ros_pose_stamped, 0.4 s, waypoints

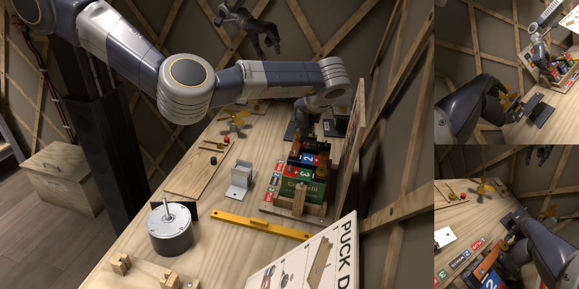R 521 68 134, -1 0 -100, -33 95 0, 15, tips 15 26 124, 15 68 125, 7 43 74, -10 40 66, -21 39 59. L 364 346 260, 48 -21 -85, -78 35 -52, 31, tips 15 -15 125, 15 -78 125, 6 -43 74, -10 -41 66, -22 -39 59. Base. Camera 579 -625 574, -34 75 -57, 92 38 -5
right_pose: {position: {x: 0.5205, y: 0.0679, z: 0.1342}, orientation: {x: 0.166, y: -0.986, z: -0.001, w: 0.003}}
right_gripper: {position: 0.0149}
right_thumb: {thumb_x: 0.0148, thumb_y: 0.0257, thumb_z: 0.1240}
right_index: {index_x: 0.0151, index_y: 0.0684, index_z: 0.1255}
right_middle: {middle_x: 0.0066, middle_y: 0.0429, middle_z: 0.0736}
right_ring: {ring_x: -0.0096, ring_y: 0.0402, ring_z: 0.0657}
right_little: {little_x: -0.0215, little_y: 0.0387, little_z: 0.0594}
left_pose: {position: {x: 0.3638, y: 0.3462, z: 0.2601}, orientation: {x: -0.525, y: 0.807, z: -0.227, w: 0.149}}
left_gripper: {position: 0.0306}
left_thumb: {thumb_x: 0.0152, thumb_y: -0.0151, thumb_z: 0.1246}
left_index: {index_x: 0.0150, index_y: -0.0782, index_z: 0.1255}
left_middle: {middle_x: 0.0061, middle_y: -0.0433, middle_z: 0.0742}
left_ring: {ring_x: -0.0098, ring_y: -0.0406, ring_z: 0.0656}
left_little: {little_x: -0.0216, little_y: -0.0387, little_z: 0.0594}
base: {forward: 0.0000, left: 0.0000, turn_left: 0.000}

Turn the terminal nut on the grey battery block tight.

right_pose: {position: {x: 0.5213, y: 0.0661, z: 0.1322}, orientation: {x: 0.160, y: -0.987, z: -0.002, w: 0.002}}
right_gripper: {position: 0.0106}
right_thumb: {thumb_x: 0.0148, thumb_y: 0.0297, thumb_z: 0.1240}
right_index: {index_x: 0.0151, index_y: 0.0634, index_z: 0.1255}
right_middle: {middle_x: 0.0065, middle_y: 0.0431, middle_z: 0.0738}
right_ring: {ring_x: -0.0096, ring_y: 0.0402, ring_z: 0.0653}
right_little: {little_x: -0.0213, little_y: 0.0387, little_z: 0.0594}
left_pose: {position: {x: 0.3636, y: 0.3459, z: 0.2602}, orientation: {x: -0.522, y: 0.810, z: -0.223, w: 0.146}}
left_gripper: {position: 0.0303}
left_thumb: {thumb_x: 0.0151, thumb_y: -0.0146, thumb_z: 0.1246}
left_index: {index_x: 0.0150, index_y: -0.0780, index_z: 0.1255}
left_middle: {middle_x: 0.0061, middle_y: -0.0438, middle_z: 0.0736}
left_ring: {ring_x: -0.0099, ring_y: -0.0407, ring_z: 0.0649}
left_little: {little_x: -0.0213, little_y: -0.0388, little_z: 0.0586}
base: {forward: -0.0001, left: -0.0001, turn_left: 0.000}
